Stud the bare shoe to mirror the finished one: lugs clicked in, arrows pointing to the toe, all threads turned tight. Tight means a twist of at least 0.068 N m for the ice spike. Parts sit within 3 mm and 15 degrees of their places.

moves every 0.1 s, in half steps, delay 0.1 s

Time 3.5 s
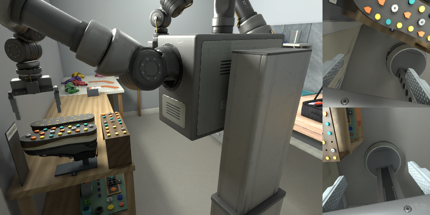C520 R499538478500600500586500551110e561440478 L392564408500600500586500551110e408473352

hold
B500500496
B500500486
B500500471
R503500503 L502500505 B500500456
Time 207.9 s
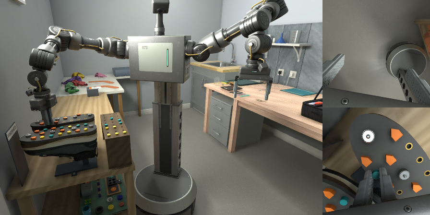C520 R365596461501600500517500599013e365502519 L592564449500600500406500533110e625473496

R496508509
R496508509
R498508510
R499508513
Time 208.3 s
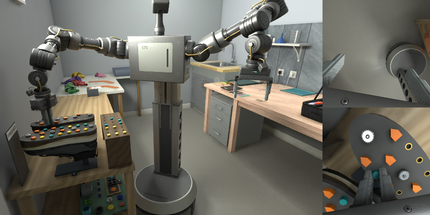C520 R365596461500600499517501599013e365502520 L592564448500600500406500533110e625473496

R501508513
R501508513
R502508512 L498498504
R501508507
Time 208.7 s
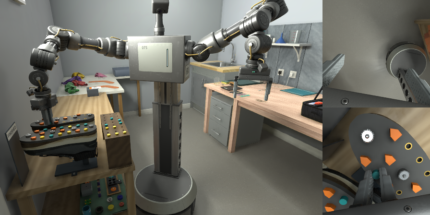C520 R365596461500600498517502599013e364502520 L592564448500600500406500533110e625473496

R501508503 L500498504
R499508502
R498508499
R496508498
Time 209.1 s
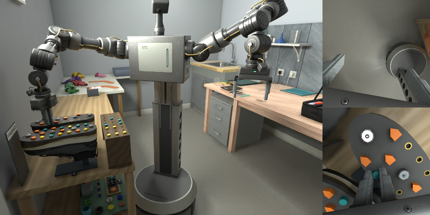C520 R365596461500600499517501599013e365502519 L592564449500600500406500533110e625473496

R497508497
hold
hold
R498508499
R499508497
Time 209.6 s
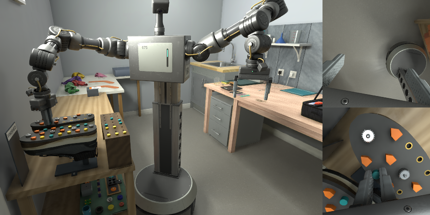C520 R365596461500600500517500599013e366503518 L592564449500600500406500533110e625473496

R500508496
hold
R501506494
R499506491
R500506489
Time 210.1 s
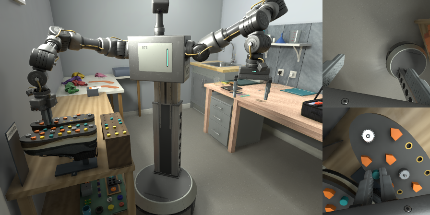C520 R365596461500600500517500598013e366503518 L592564449500600500406500533110e625473496

R501508487
R498506484
R499502497500500500500
hold
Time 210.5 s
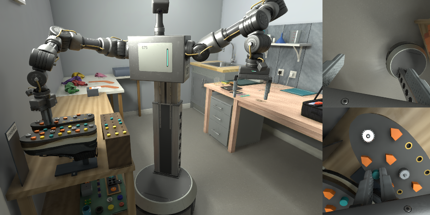C520 R365596461500600501517499598013e367503517 L592564449500600500406500533110e625473496

hold
hold
hold
R501504494498500499510
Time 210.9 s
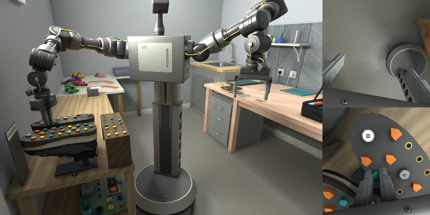C520 R365596461500600501517499598013e367503517 L592564449500600500406500533110e625473497

R501504494496500498505
R497504497
R497498501 L498500499
R498488499
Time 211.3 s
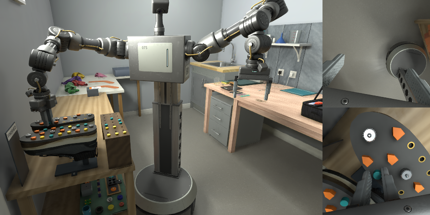C520 R365597461501600500517500598018e366503518 L592564449500600500406500533110e625473497

R498480499
R500482500 L502500501
R502488501500500500482 L502500501
hold
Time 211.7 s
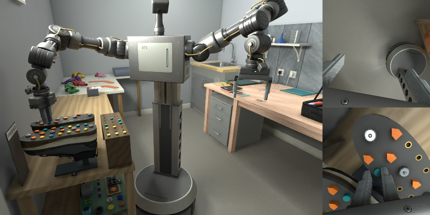C520 R365593460501600500517500598011e366501519 L592564449500600500406500533110e625472496

hold
R497504501
R498506499
R500510500
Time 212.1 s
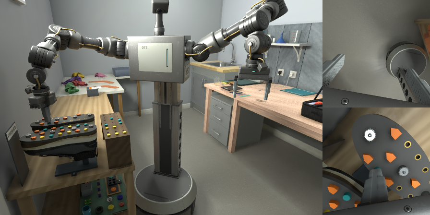C520 R365593461501600500517500598000e366501519 L592564449500600500406500533110e625473497

R502514501
R502526501
R500540500
R499542502
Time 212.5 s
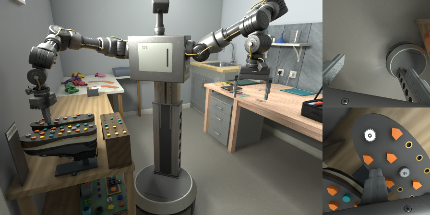C520 R365594460500600499518501598000e366502518 L592564449500600500406500533110e625472496

R499536502
R501514503
R501492503
R501488503
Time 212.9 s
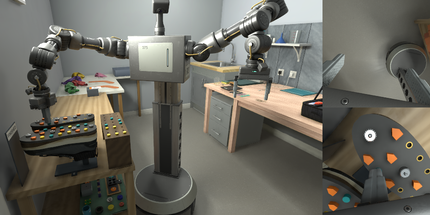C520 R365594460500600499517501598000e366502518 L592564449500600500406500533110e625473496

hold
hold
hold
hold
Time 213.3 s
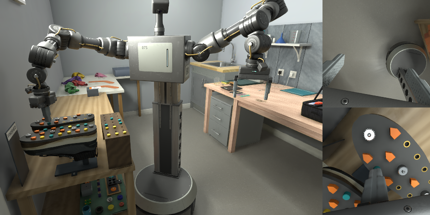C520 R365593461501600500517500598000e366501519 L592564449500600500406500533110e625473497

hold
R498500499
R498500499
R498500499
